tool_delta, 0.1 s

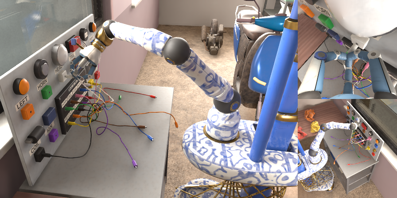R -301 469 957, -58 66 -48, -10 52 85, 0, tips 0 -8 133, 8 1 129, -3 6 134. Base. Camera 742, 0 51 86, 100 -1 0

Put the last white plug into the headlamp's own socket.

R507503503497513500500t500511490i488496492m516487483 B500500500
